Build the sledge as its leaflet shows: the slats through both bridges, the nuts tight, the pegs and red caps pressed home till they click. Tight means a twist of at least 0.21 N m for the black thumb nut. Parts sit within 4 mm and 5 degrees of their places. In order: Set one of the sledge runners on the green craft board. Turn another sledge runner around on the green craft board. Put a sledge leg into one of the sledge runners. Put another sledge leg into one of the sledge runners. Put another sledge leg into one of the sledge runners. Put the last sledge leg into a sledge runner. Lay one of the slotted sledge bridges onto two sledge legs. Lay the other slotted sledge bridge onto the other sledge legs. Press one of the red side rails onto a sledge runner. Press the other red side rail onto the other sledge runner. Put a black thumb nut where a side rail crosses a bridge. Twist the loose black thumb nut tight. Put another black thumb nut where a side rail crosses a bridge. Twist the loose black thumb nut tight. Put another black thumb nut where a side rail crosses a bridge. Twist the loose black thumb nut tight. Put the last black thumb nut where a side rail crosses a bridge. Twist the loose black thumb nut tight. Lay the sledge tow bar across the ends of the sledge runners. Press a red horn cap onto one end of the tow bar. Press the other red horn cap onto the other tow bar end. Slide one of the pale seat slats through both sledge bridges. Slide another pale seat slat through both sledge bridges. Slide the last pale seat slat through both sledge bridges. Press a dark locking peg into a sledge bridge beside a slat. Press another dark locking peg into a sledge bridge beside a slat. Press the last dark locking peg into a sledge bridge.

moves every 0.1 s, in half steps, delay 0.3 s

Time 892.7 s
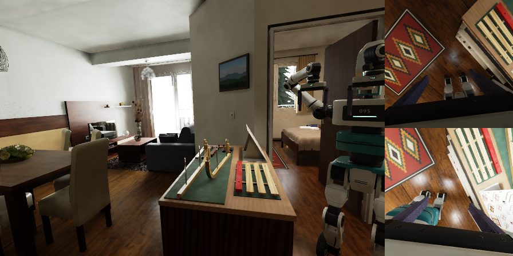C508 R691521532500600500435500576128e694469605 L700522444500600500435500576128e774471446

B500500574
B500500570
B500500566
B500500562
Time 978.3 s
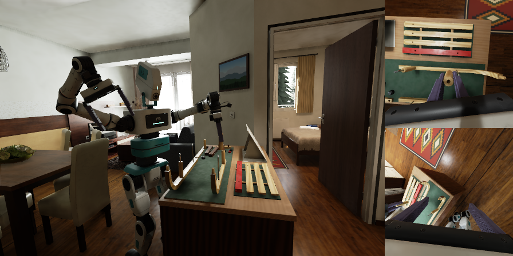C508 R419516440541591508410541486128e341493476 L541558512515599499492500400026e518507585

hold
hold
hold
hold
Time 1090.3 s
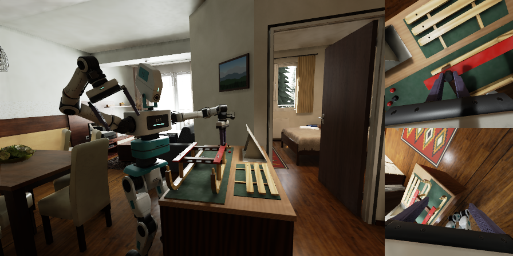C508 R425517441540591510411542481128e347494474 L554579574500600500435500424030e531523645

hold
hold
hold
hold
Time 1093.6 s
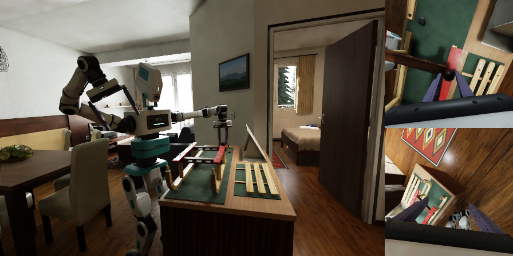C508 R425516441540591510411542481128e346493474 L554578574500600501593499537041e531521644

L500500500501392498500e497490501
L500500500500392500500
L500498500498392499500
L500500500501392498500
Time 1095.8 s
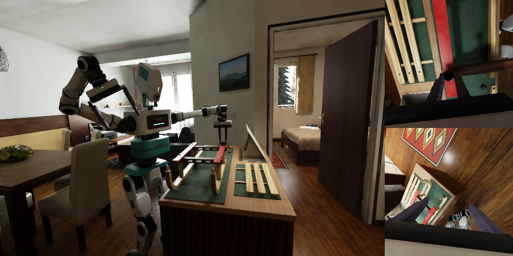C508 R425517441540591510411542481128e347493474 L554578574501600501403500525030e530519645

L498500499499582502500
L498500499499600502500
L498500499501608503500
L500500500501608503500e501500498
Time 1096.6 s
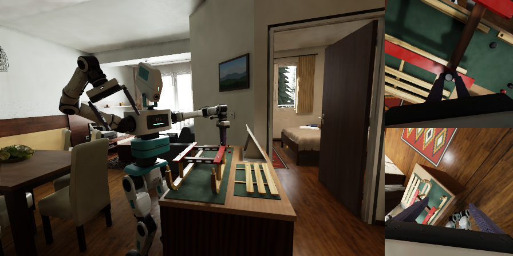C508 R425516441540591510411542481128e347493474 L554578574501600500480500598030e531520645

L500500500502608501500e499494496
L500498500502608501500
L500498500502610501500
L500498500502610501500
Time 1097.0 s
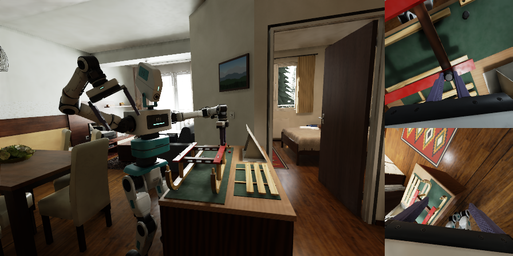C508 R425516441540591510411542481128e346493474 L554578574501600500559500581030e531521645

L500498500502608501500
L500498500502608501500
L500498500502610501500
L500498500502610501500e501498496
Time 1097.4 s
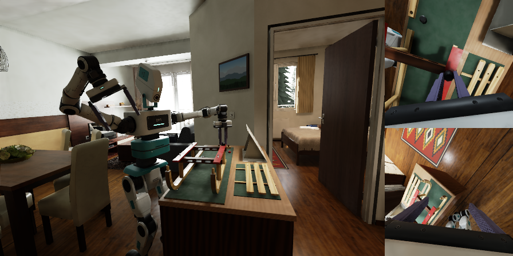C508 R425516441540591510411542481128e347494474 L554578574500600500599500510030e530521645

L500498500503608499500
L500498500503608499500
L500498500502610501500
L500498500502610501500
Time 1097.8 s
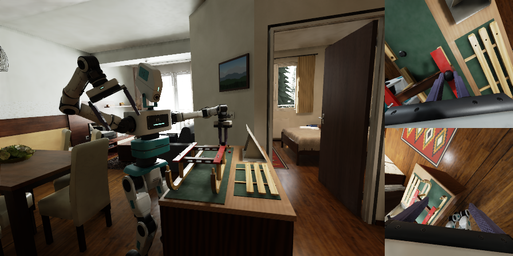C508 R425516441540591510411542481128e347493474 L554578574500600500574500433030e531522645

L500498500502608501500e499492497
L500498500502608501500
L500498500503610499500
L500498500503606499500
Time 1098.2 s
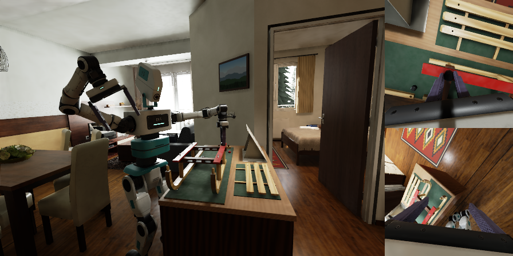C508 R425516441540591510411542481128e347493474 L554578574500600500501500400030e531523645

L500498500502590501500
L500498500502570501500
L500498500503540499500
hold
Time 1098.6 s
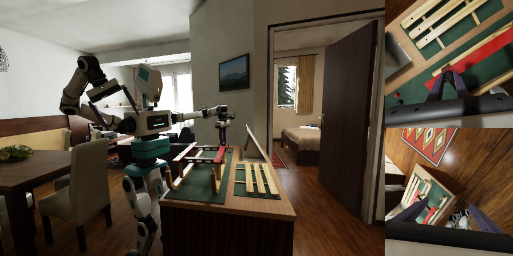C508 R425516441540591510411542481128e347494474 L554578574500600500428500430030e531523645

hold
L500498500500500500511
hold
hold
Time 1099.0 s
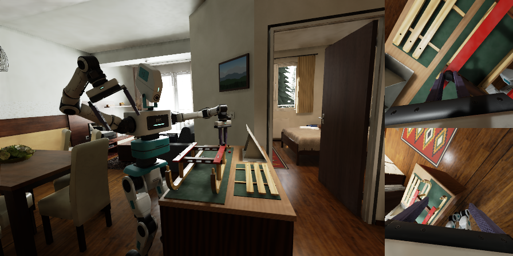C508 R425516441540591510411542481128e347494474 L554578574500600501413500450030e531523644

hold
hold
hold
L500500500500494500500
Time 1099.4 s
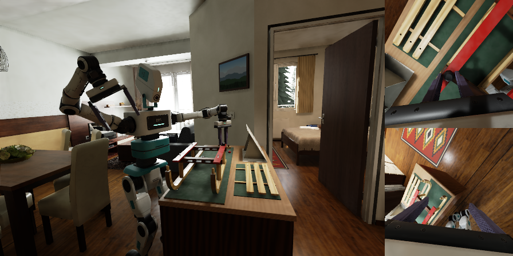C508 R425516441540591510411542481128e347494474 L554578574500600500413500450041e531523645

L500500500500472500500
L500500500501444498500
L500502500501418498500
L500500500500400500500
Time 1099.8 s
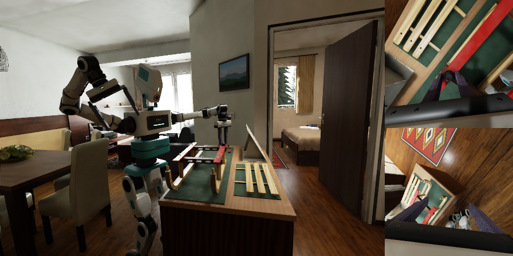C508 R425517441540591510411542481128e347494474 L554578574500600500416500446041e531523644

L500500500500394500500
L500500500500392500500
L500500500500392500500e499494502
L500500500498392499500
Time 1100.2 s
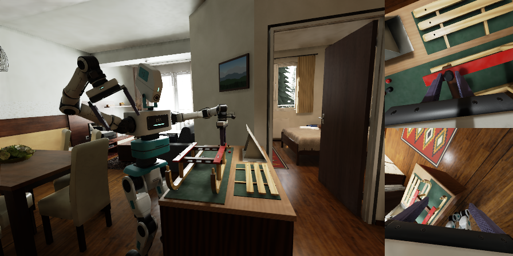C508 R425517441540591510411542481128e347494474 L554578574501600501466501406041e531523644

L500500500498390499500
L499502502500390500500
L500500500500392500500
L500500500501392498500e497490501
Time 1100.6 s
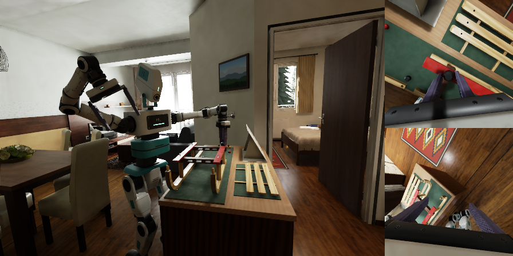C508 R425517441540591510411542481128e347493474 L554578574500600501547500412041e531522644

L500500500501392498500
L500498500500392500500
L500498500498390499500
L500500500501390498500
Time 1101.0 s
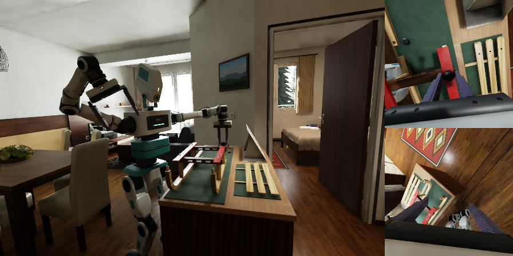C508 R425517441540591510411542481128e347494474 L554578574501600501597500475041e531522644

L500500500501392498500
L500500500500392500500
L499500502498392499500
L500500500499392497500e499492504
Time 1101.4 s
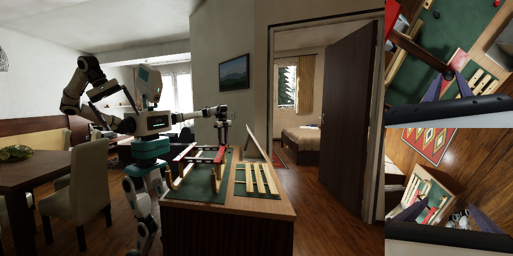C508 R425516441540591510411542481128e347494474 L554578574500600501583499555041e531522644

L500500500501392498500
L500500500500392500500
L500502500500390500500
L500500500500390500500
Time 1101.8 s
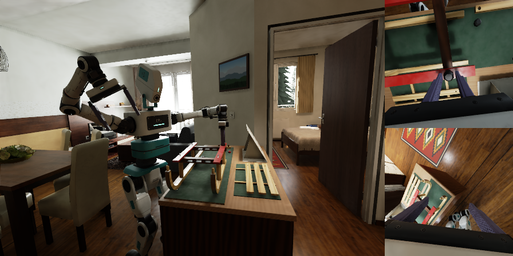C508 R425516441540591510411542481128e347494474 L554578574501600501516499599041e530521645

L500500500500392500500e500494500
L501500498501394498500
L500500500501410498500
L500500500500432500500
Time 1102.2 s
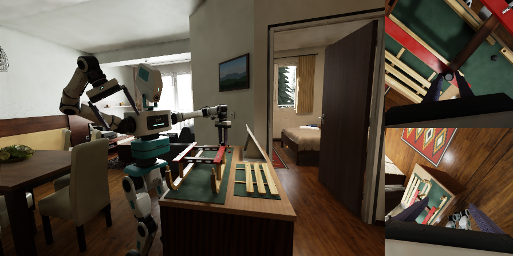C508 R425516441540591510411542481128e347494474 L554578574500600501430499571041e530520645

L500500500500462500500
L500500500500488500500
hold
L500500500500500500500
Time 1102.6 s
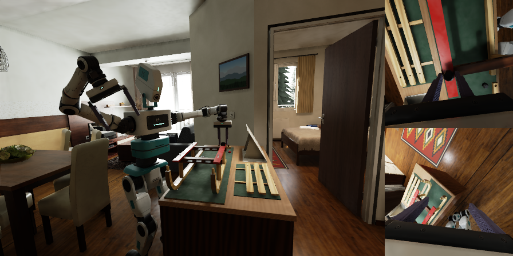C508 R425517441540591510411542481128e347494474 L554578574500600501404500528041e530520645

hold
L500500500500500500460
hold
hold
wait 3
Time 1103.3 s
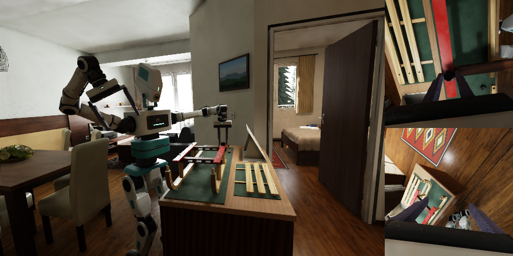C508 R425517441540591510411542481128e347494474 L554578574500600501403500525041e530520645

L500500500500504500500
L500500500500526500500
L500500500500554500500
L500500500500578500500
L500500500500594500500e500498500
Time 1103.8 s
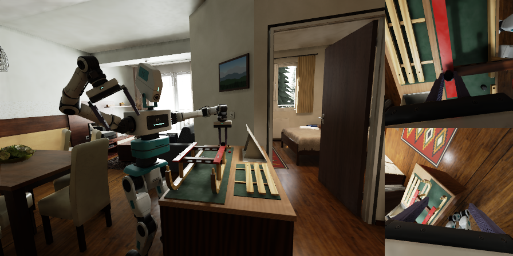C508 R425517441540591510411542481128e347494474 L554578574500600501404500529030e530520645

L500500500499600502500
L500500500501602503500
L500500500502602501500
L500500500502602501500
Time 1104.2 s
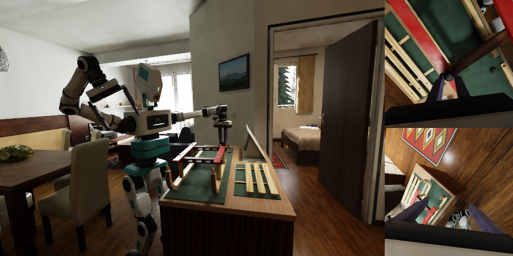C508 R425516441540591510411542481128e347493474 L554578574501600501432500573030e530520645

L500500500502602501500
L500500500502602501500e499494497
L500500500502604501500
L500498500502604501500
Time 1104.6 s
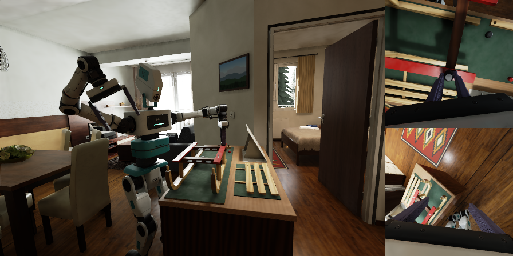C508 R425516441540591510411542481128e347493474 L554578574501600500503500600030e531521645

L500498500502602501500
L500498500502602501500
L500498500502602501500
L500498500502602501500
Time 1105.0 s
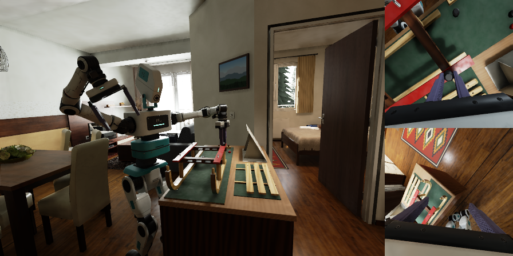C508 R425516441540591510411542481128e347494474 L554578574500600500573500568030e530521645

L500498500502602501500
L500498500502602501500e501498496
L500498500502602501500
L500498500502602501500
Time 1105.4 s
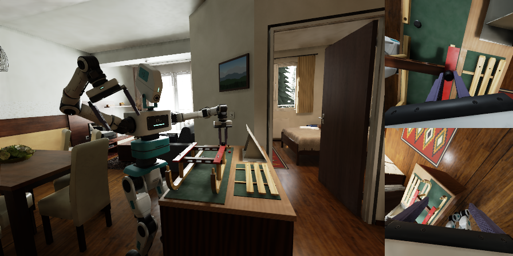C508 R425516441540591510411542481128e347494474 L554578574500600500599500487030e531523645

L500498500502604501500
L500498500502604501500
L498498499503602499500e499492497
L498498499503598499500
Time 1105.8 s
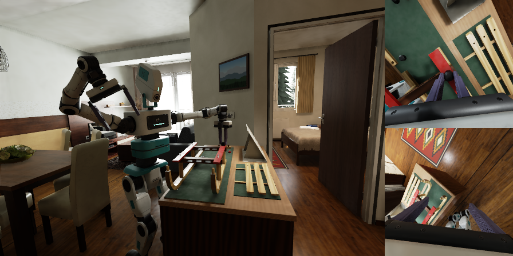C508 R425517441540591510411542481128e347494474 L554578574500600500561500421030e531523645

L500498500502586501500
L500498500502570501500
L500498500502554501500
L500498500502546501500
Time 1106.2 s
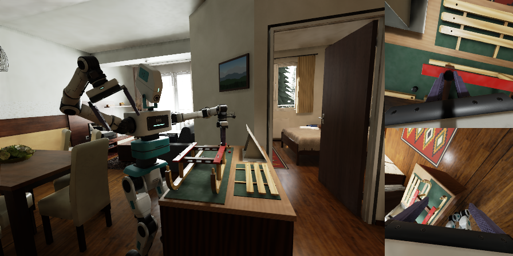C508 R425516441540591510411542481128e347494474 L554578574500600500491500400030e531523645

L500498500502538501500
L500498500502528501500
L499498502500520500500
L497498501501516498500
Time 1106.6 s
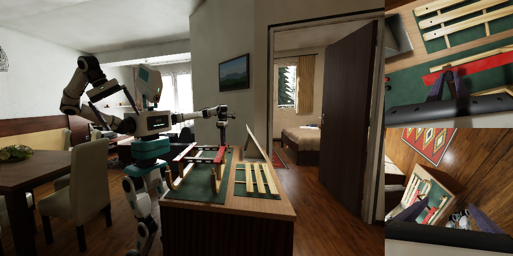C508 R425516441540591510411542481128e347494474 L554578574500600500456500410030e531523645

hold
L500498500500506500500
hold
hold
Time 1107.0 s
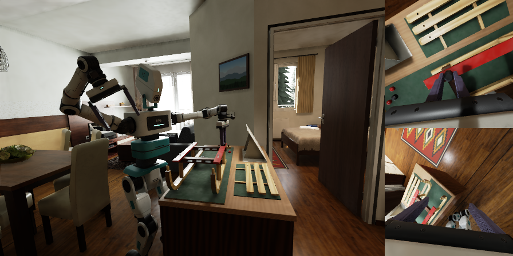C508 R425517441540591510411542481128e347494474 L554578574500600500443501418030e531523645

L500498500502504501512
hold
L500498500500504500500
hold
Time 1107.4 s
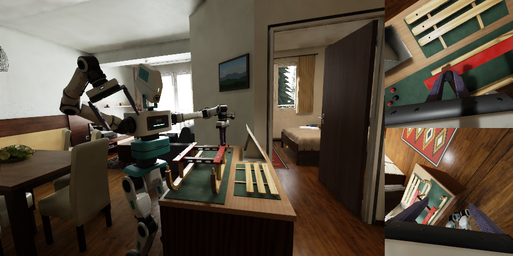C508 R425517441540591510411542481128e347494474 L554578574500600500443501418030e531523645

hold
hold
hold
hold
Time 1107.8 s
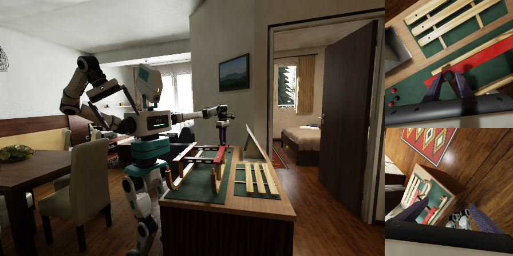C508 R425516441540591510411542481128e347494474 L554578574500600501441501419042e531523644

hold
hold
L499502502
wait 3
Re494494498 L497478501e499482502
L494458506500496500500
L481460521500490500500
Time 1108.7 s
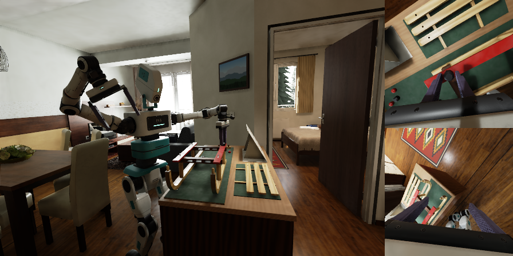C508 R425517441540591510411542481128e347494474 L554578575500600501441501419042e531523644

L464476539500482500503
L451496556500474500500
L443516568500470500504
L440530571499468502500
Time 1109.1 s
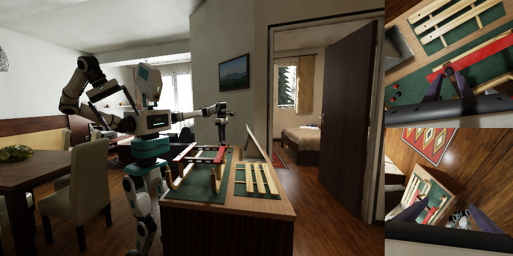C508 R425517441540591510411542481128e346493474 L551571578500600501446501416042e529520649

L440542569501468503506
L448558557501474503500
L458572545501480503500
L468584534501484503500
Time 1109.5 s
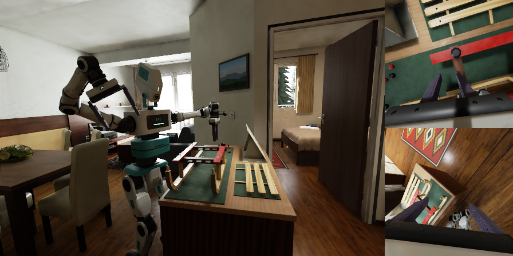C508 R425517441540591510411542481128e347493474 L540574590501600500464500407046e525523662

L474590528499486502500
L477592526500488500500
L479586525500490500500
L484566518500492500500
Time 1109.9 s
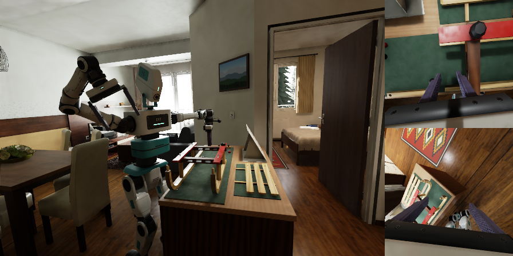C508 R425516441540591510411542481128e347493474 L531590601500600501480501402049e518528674

L489544513500494500500
L496522507
hold
L500500500
